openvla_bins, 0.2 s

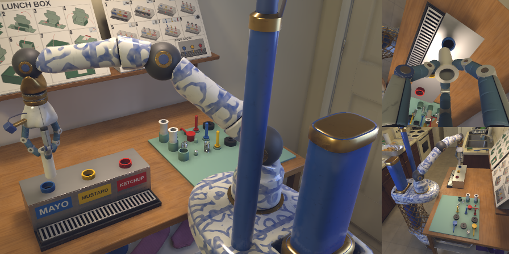R -397 67 1032, -1 88 47, -53 -40 75, 24, tips 0 -18 146, 18 11 146, -18 10 146. Base. Camera 790, 2 -88 -47

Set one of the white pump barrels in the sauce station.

125 137 130 128 128 128 18 128 128 128 128 128 128 128 128 128 128 128 128
